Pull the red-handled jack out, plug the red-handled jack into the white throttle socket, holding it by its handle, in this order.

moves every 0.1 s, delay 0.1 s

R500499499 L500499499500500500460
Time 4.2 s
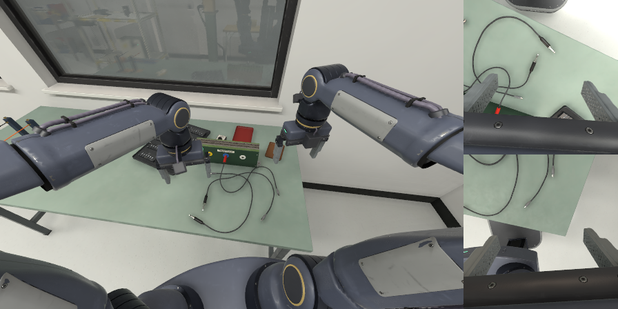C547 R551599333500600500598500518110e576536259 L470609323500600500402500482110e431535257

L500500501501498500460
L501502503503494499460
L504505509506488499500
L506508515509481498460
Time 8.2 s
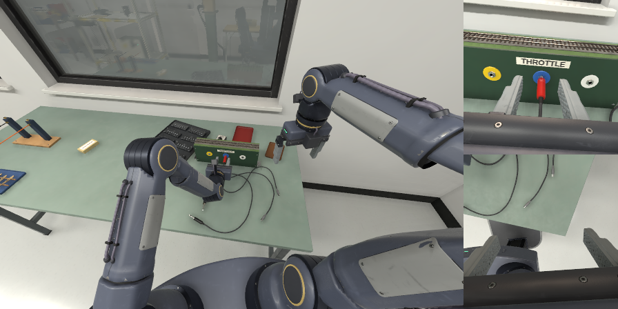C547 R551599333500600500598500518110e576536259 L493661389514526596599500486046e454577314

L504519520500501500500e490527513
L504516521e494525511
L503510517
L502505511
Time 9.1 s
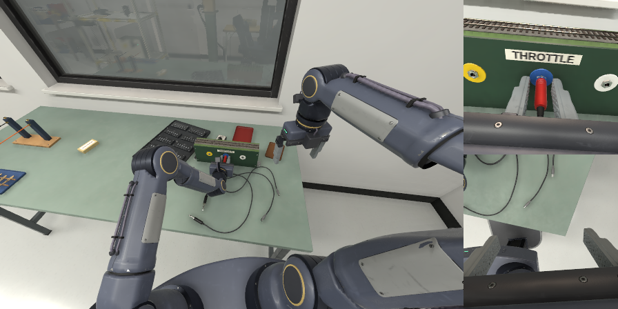C547 R551599333500600500598500518110e576536259 L495670399514526596599500485028e453588319

hold
hold
hold
hold
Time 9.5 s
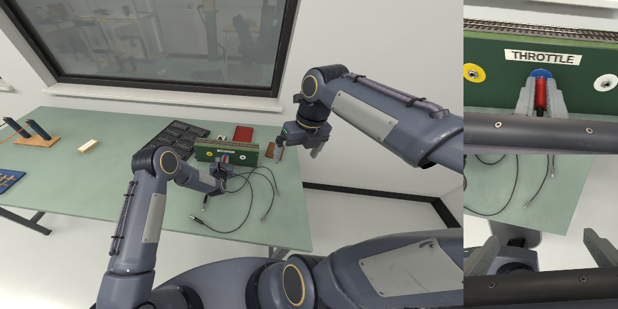C547 R551599333500600500598500518110e576536259 L495670399514526596599500485013e453588319

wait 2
L499499496
L498499493
L498499488
L497499484
L497499481
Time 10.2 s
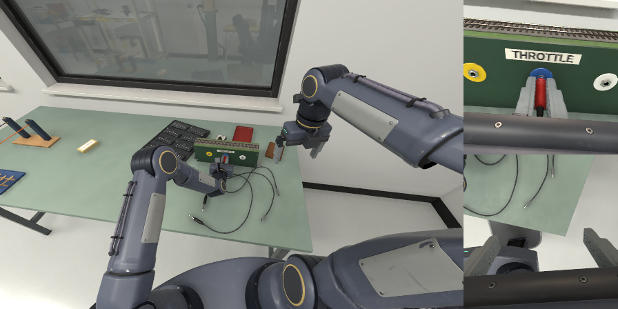C547 R551599333500600500598500518110e576536258 L495670397514526596599500485013e452587318

L497499479
L498499479
L502500481e505496498
L513500483
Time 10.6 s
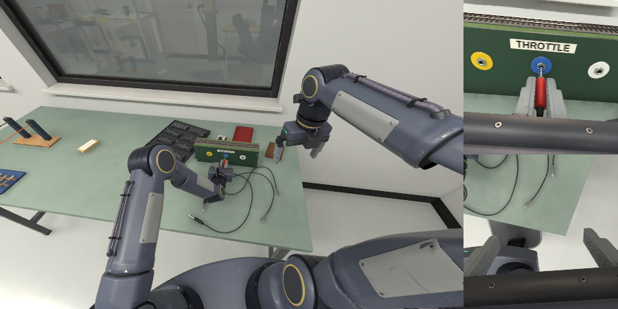C547 R551599333500600500598500518110e576536259 L494669391514526596599500485013e451586318

L525499486
L534499489
L535499494
L533499498
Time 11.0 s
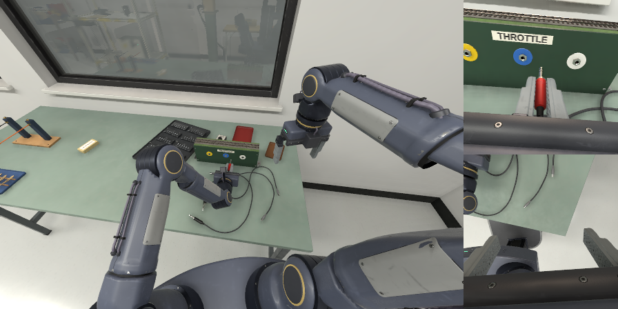C547 R551599333500600500598500518110e576536259 L504669385514526596599500485013e460586317

L528499501
L520499502e515505499
L512499502e510502499
Le505501499
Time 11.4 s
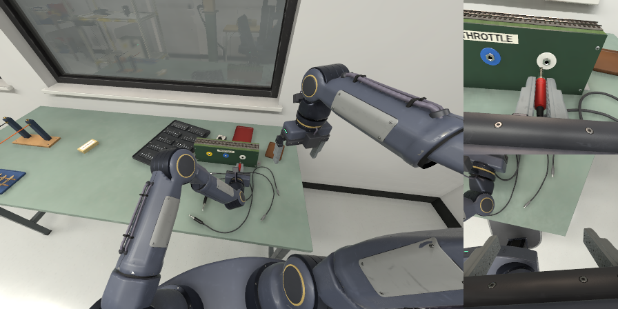C547 R551599333500600500598500518110e576536259 L515670385514526596599500485013e466588317

hold
L499499499
hold
hold
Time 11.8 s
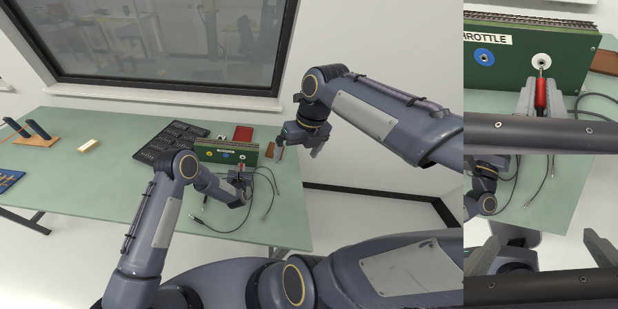C547 R551599333500600500598500518110e576536259 L516669386514526596599500485013e467588317

L500499501
L500499504
L500499505
L500499505
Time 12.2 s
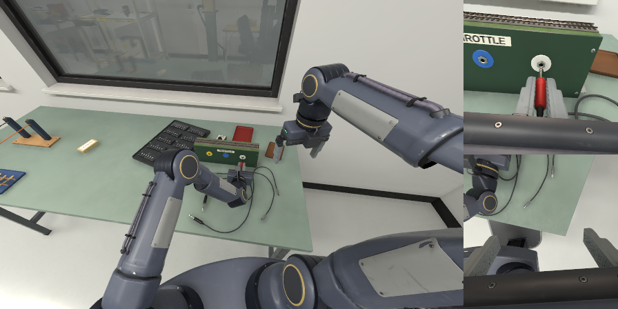C547 R551599333500600500598500518110e576536259 L516669387514526596599500485013e467589317

L500499504
L500499504
L500499504
L500498505
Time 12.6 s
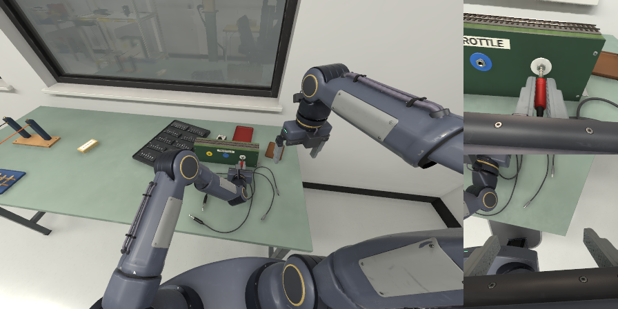C547 R551599333500600500598500518110e576536259 L516669390514526596599500485013e467589317

L500498505
L500499505
L500498505
L500498506
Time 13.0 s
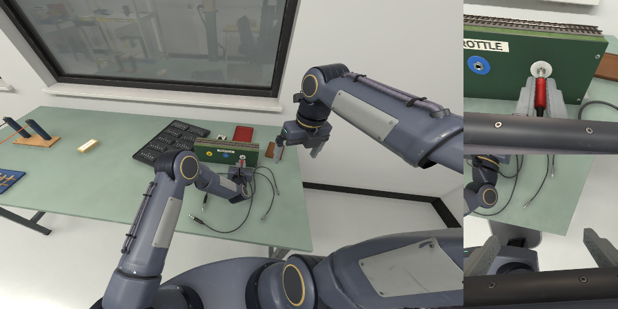C547 R551599333500600500598500518110e576536259 L517669392514526595599500485013e467590318

L501498507
L500498507
L500498506
L501498508
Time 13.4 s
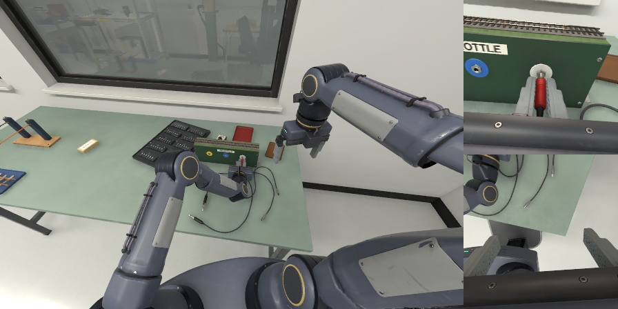C547 R551599333500600500598500518110e576536259 L517669393514526595599500485013e467591318

L501498510
L501498511
L501498510
L501498509
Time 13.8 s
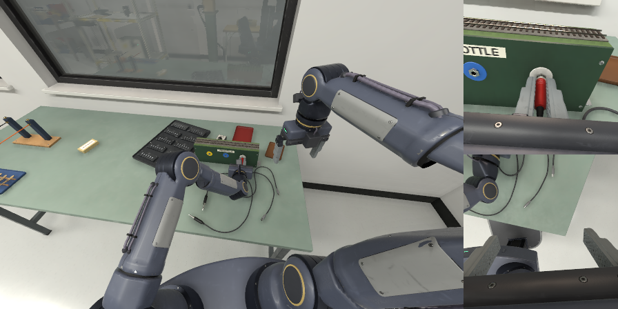C547 R551599333500600500598500518110e576536260 L517669396514526595599500485013e467591318

L500498507
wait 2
L500498503
L499498499
L499498498
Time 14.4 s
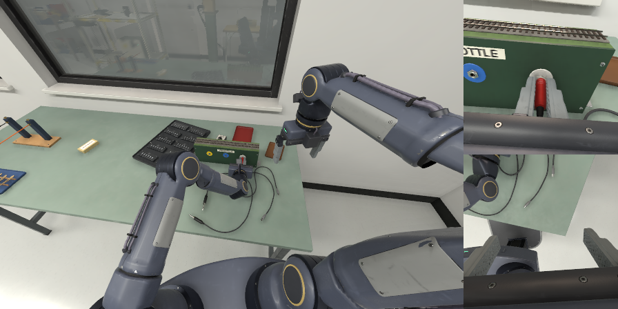C547 R551599333500600500598500518110e576536259 L517669396514526595599500485013e467591318

hold
hold
hold
hold
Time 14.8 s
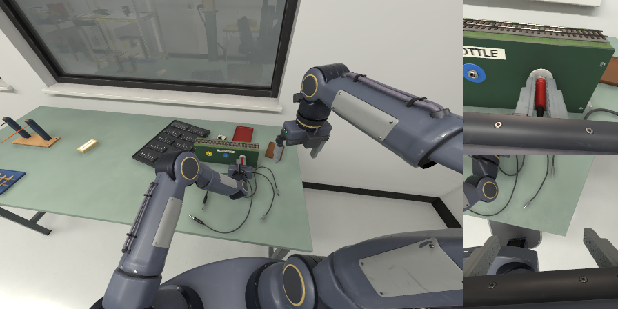C547 R551599333500600500598500518110e576536259 L517669395514526595599500485013e466591318

L499498498
L499497497
hold
hold
L499499498500500500500
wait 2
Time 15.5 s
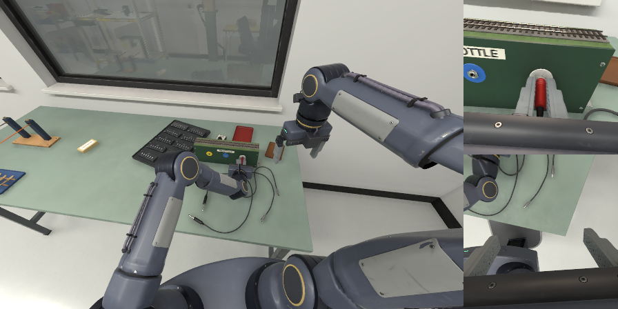C547 R551599333500600500598500518110e576536259 L517669395514526595599500485013e466591318

hold
L499499499
hold
hold
hold
L499499499500500500517
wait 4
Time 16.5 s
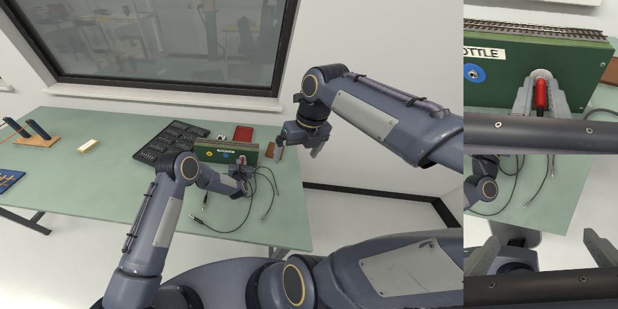C547 R551599333500600500598500518110e576536259 L517669396514526595599500485030e466591318

hold
L500499499500500500540
L499498496500500500540
L498496491501500499540
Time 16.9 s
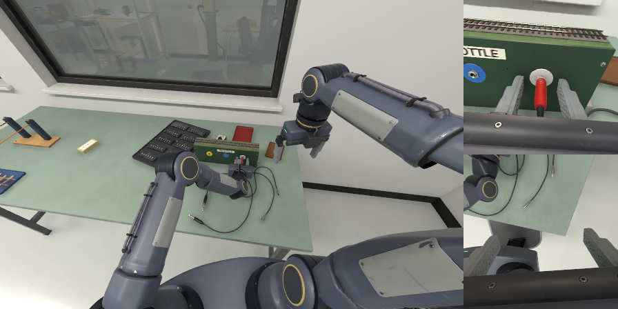C547 R551599333500600500598500518110e576536259 L517669395514527595599501485058e466591318

L497493484501500499540
L496491478500500500537
L496487471500500500500
L495483464
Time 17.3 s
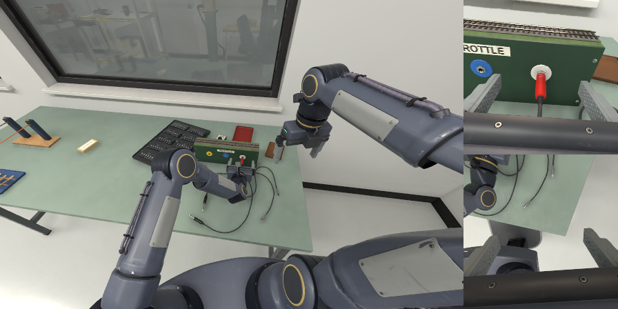C547 R551599333500600500598500518110e576536259 L516666387515526595599500485110e465586317

L494479462e498475490
L494476462
L495477466
L495480472
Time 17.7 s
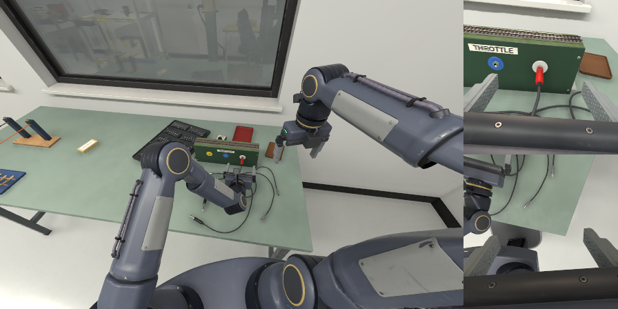C547 R551599333500600500598500518110e576536259 L514657372515526595599500485110e463576312

L496484480
L497488487
L499493492
hold
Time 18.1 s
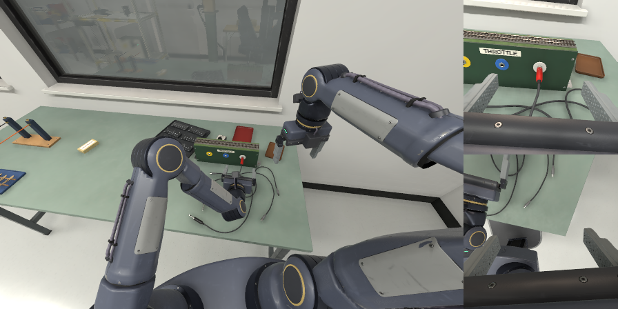C547 R551599333500600500598500518110e576536259 L513653367515526595599500485110e462572310

hold
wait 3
L499500500
hold
hold
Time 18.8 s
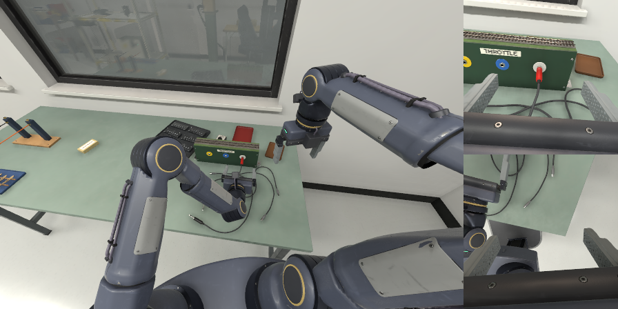C547 R551599333500600500598500518110e576536259 L513653366514526595599500485110e462572310

hold
hold
hold
hold
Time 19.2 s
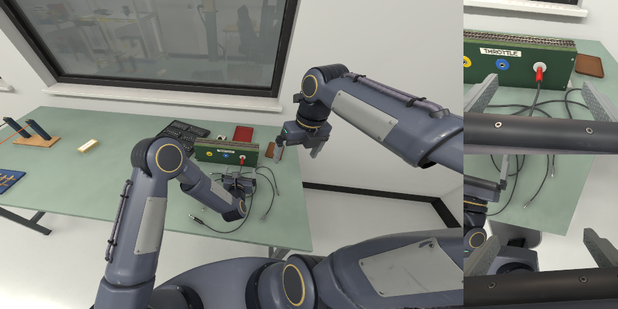C547 R551599333500600500598500518110e576536259 L513653366514526595599500485110e462572310

hold
hold
hold
hold
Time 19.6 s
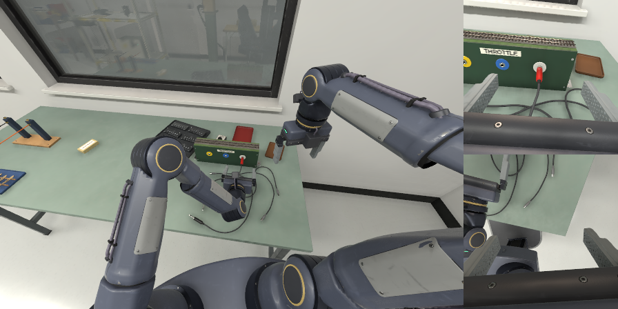C547 R551599333500600500598500518110e576536259 L513653366514526595599500485110e462572310

done
